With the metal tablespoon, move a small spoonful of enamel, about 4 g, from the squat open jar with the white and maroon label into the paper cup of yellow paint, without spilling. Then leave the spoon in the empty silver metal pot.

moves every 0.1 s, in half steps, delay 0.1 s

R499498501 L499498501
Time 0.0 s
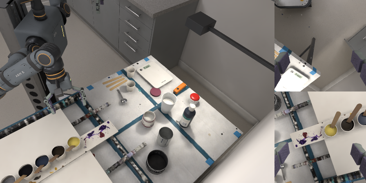C551 R447676368521594473406512468106e369670381 L453689576500600500510500600106e378633609

R497496503
R497490503e500492500 L499492501e500492500
R496482502e501488499 L497484503e500486503
R499472501e503478497 L497472503e500474503
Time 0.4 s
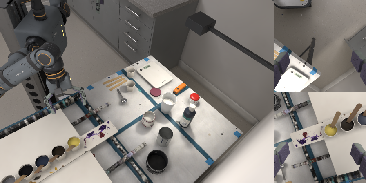C551 R447676368521594473406512468106e369669381 L453688576500600500510500600106e379632609

R499462501e501466499 L497464503e501464501
R499452501e501456499 L499454501e500454500
R499444501e499444501 L499446501e501446499
R499436501e492426506 L499438501e497440494
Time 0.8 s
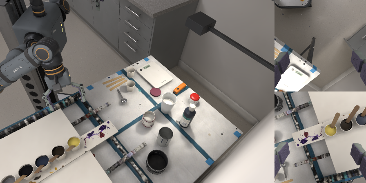C551 R447670368521594473406512468106e369665381 L453682576500600500510500600106e379627609

R499428501e483406515 L499430501e495434487
R497428503e485410513 L496430502e495434490
R497432503e492420509 L496434502e497436492
R497438503e497438503 L497440500e500442497
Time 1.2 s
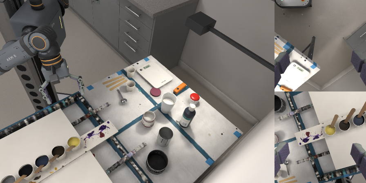C551 R447659368521594473406512468106e367651383 L453671576500600500510500600106e378617608

R499444501e501450499 L499444501e501446501
R499444501e501450499 L499446501e501446501
R499442501e500446500 L499444501e501446501
R496442502e501448499 L497444503e501446501
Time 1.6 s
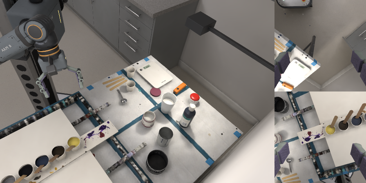C551 R447650368521594473406512468106e367641383 L453662576500600500510500600106e378608607

R496440502e499442501 L497442503e500444500
R499444501e500446500 L497444503e500446500
R499444501e500446500 L499446501e500446500
R499446501e503450497 L499446501e501446501
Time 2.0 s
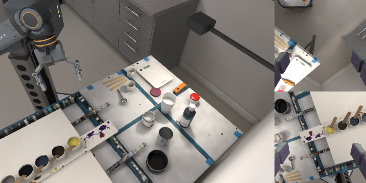C551 R447640367521594473406512468106e367632383 L453653576500600500510500600106e378599608

R499442501e500446500 L499444501e500444500
R497440503e499438501 L499440501e500442497
R497440503e499440501 L497442503e499444499
R497442503e500446500 L497444503e500446500
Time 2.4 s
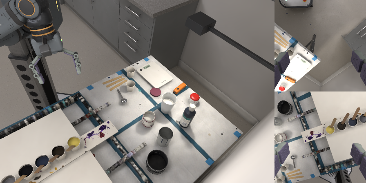C551 R447630367521594473406512468106e367620383 L453642576500600500510500600106e378587607

R497442503e500444500 L497444503e500444500
R499444501e501448499 L499446501e501446501
R499442501e500446500 L499444501e500444500
R497442500e501446499 L497444500e500444500
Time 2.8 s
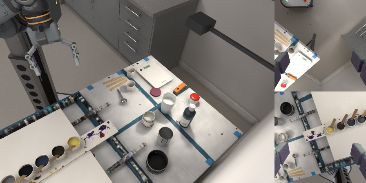C551 R447622368521594473406512468106e367614383 L453634576500600500510500600106e378580608

R496442502e500444500 L496442502e500444500
R497442503e500444500 L496442502e500444500
R497442503e500442500 L497442503e500444500
R497442503e501446499 L497444503e501444501
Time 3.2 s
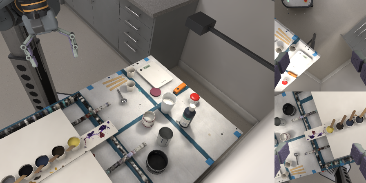C551 R447613367521594473406512468106e367605383 L453625576500600500510500600106e378571608

R497442503e500444500 L499442501e501444499
R497442503e501446499 L499444501e500444500
R499442501e500442500 L499442501e500444500
R497440500e500442500 L497442503e500444500
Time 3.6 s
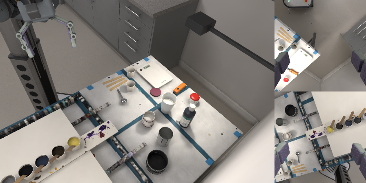C551 R447604368521594473406512468106e367596383 L453616576500600500510500600106e378562608

R497442503e501448499 L497444503e501446501
R497448503e508464491 L497450503e504448507
R497458503e518486487 L497458503e506456511
R499468501e515490490 L499468501e505466510
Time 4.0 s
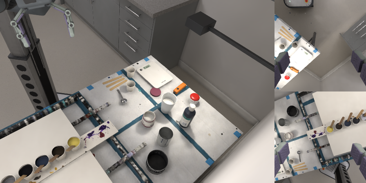C551 R447595367521594473406512468106e367587383 L453607576500600500510500600106e378553608

R499478501e508490494 L499478501e502478504
hold
hold
hold
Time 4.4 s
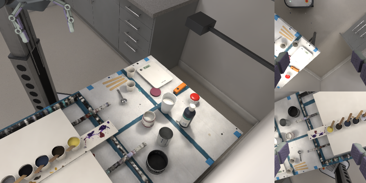C551 R447592367521594473406512468106e369586381 L453604576500600500510500600106e379548609

hold
hold
hold
hold
R506504497501506496500
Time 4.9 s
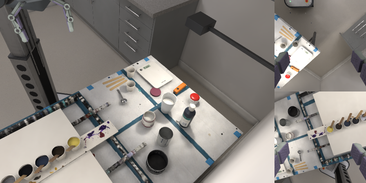C551 R447592367521594473406512468106e369586381 L453604576500600500510500600106e379548609

R522518485508520488500
R550542470515538478500
R577568454525558471500
R598594446532574467500e566588485
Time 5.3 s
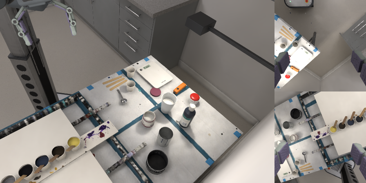C551 R450594365524594474404518477106e372590380 L453604576500600500510500600106e379548609

R606614446534584466500e573598492
R605624456535586469500e576606501
R591620471532578475500e570600508
R570600484526562481500
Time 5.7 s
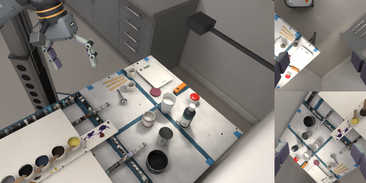C551 R467612357530593481409534524106e384605378 L453604576500600500510500600106e379548609

R544566495517542488500
R520534499
R507512501503510497500
hold
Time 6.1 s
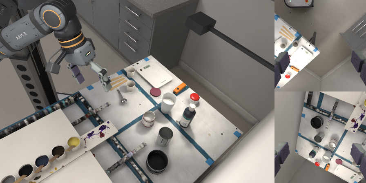C551 R477625354532593483423536553106e391616380 L453604576500600500510500600106e378549609

R497498503
hold
R497498503499500499460
R500502503501502499460
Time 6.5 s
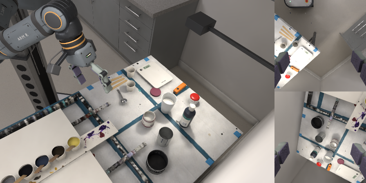C551 R477626354532593483424536554106e392616380 L453604576500600500510500600106e378548609

R503508503501506499460
R510522504506514497460
R517540505508522497460
R527558506513530495460 L497500503
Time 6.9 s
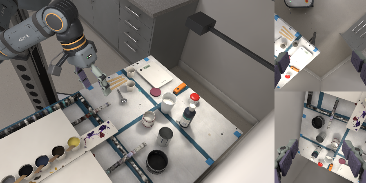C551 R478627354533593483426536557074e392617380 L453604576500600500510500600106e378548609

R536572506517536494469
R537580513518542495500
R535584522518544495500
R529586539515546495500
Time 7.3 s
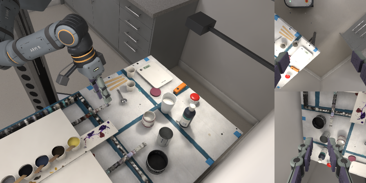C551 R483638355532594485439532572028e396624382 L453604576500600500510500600106e378549609

R521586556514546497500
R513588576511546500500
R508588593511546500500
R506590602510546501500
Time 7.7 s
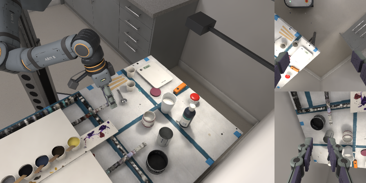C551 R488653363529594485461526588028e398633386 L453604576500600500510500600106e378549609

R504592606511548503500
R504592606511548503500
R504592606511548503500
R504590606511548503500
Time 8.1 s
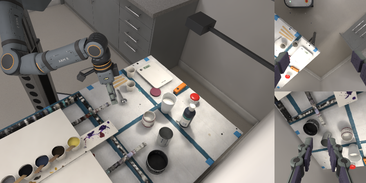C551 R489669379524596483485520597028e400646394 L453604576500600500510500600106e378549609

R504592606511548503500
R504590606511546503500
R503592607511546503500
R503592605511546503500
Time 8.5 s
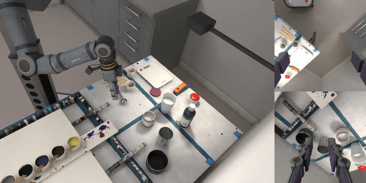C551 R490684396518597484512514598028e404660410 L453604576500600500510500600106e378549609

R503592605511548503500
R504594603510546504500
R503598602510546504500
R503600599511544503500
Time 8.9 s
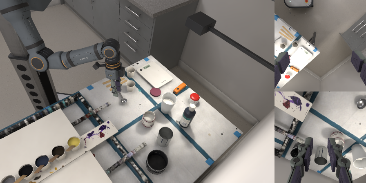C551 R491700413512598486538509592028e407669428 L453604576500600500510500600106e378549609

R503604596510542501500
R503606593510542501500
R504606592510540501500
R504606592510540501500
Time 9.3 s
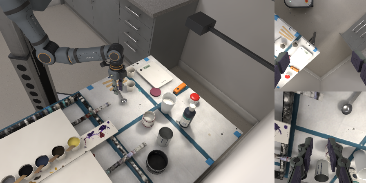C551 R492717429507599489559505580028e408673444 L453604576500600500510500600106e378549609

R504606592510540501500
R504606592510542501500
R504606589510542501500
R504600586508540500500
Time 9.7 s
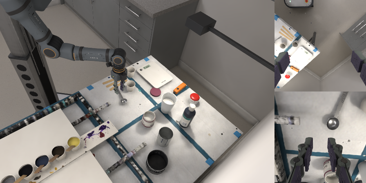C551 R493735444503600493576502565028e410673455 L453604576500600500510500600106e378549609

R504592578508536500500
R502574562507528498500
R501552545506520500500
R499530524504514498500
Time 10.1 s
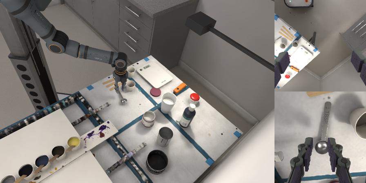C551 R493751458501600496588501547028e415670460 L453604577500600500510500600106e378549609

R500514511
hold
hold
hold
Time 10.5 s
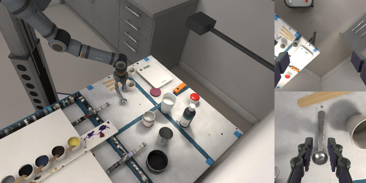C551 R494755461501600498591500542028e417669461 L453604577500600500510500600106e378549609

hold
hold
R497498497
R496496496
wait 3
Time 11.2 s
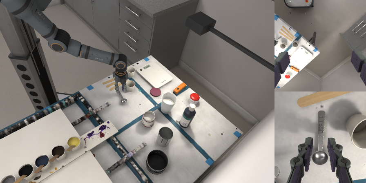C551 R493755461501600498591500542028e416669461 L453604577500600500510500600106e378549609

R499500499
R497502500
R496508504
R493516510
R491526516
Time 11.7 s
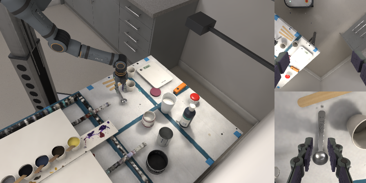C551 R493755461501600498591500542028e417669461 L453604577500600500510500600106e378549609

R489534520
R489538523
R489536520
R491532516
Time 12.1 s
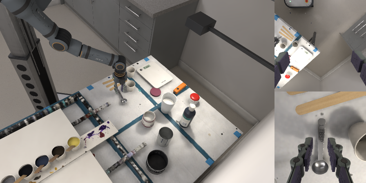C551 R492760464501600498591500542028e418668462 L453604577500600500510500600106e378549609

R493524510
R496518504
R496512502
R497506500
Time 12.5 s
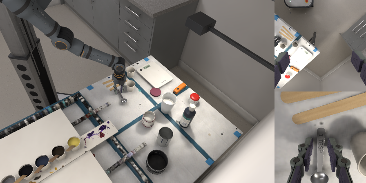C551 R491766467501600498591500542028e422666462 L453604577500600500510500600106e378549609

L497498497
hold
hold
R497506500500500500490
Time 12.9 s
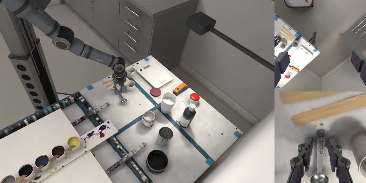C551 R491766467501600498591500542028e422665462 L452604577500600500510500600106e378548609

R497506500500500500490
R497506500500500500490
hold
R496506499500500500490
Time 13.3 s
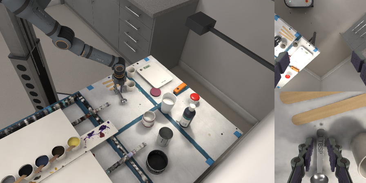C551 R491766467501600498591500542022e423665462 L452604577500600500510500600106e378548609

R494506497500500500491
R494504497500500500491
R494504497500500500491
R494504497500500500485
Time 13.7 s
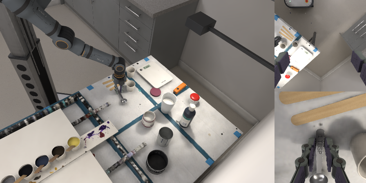C551 R491766467501600498591500542014e422665462 L453604577500600500510500600106e378548609

hold
hold
R496498496
R497490492
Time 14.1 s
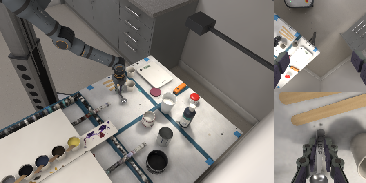C551 R491766467501600498591500542014e422665462 L453604577500600500510500600106e378548609

R504472484501502499500
R512454478503504497500
R523438470507508496500
R536430462511514491500
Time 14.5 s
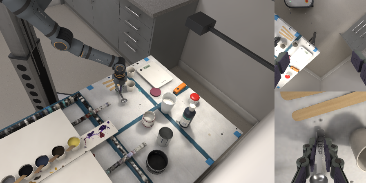C551 R492763465502600499591499541014e419667462 L453604576500600500510500600106e378548609

R551424455518520487500
R561422450524526484500
R568420446525530482500
R572418444526532481500
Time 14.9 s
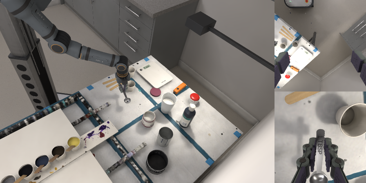C551 R500751459508599507594490532014e418669457 L453604577500600500510500600106e378549609

R571418443528534479500
R572416441528534479500
R570418440528534479500
R570416440528534479500
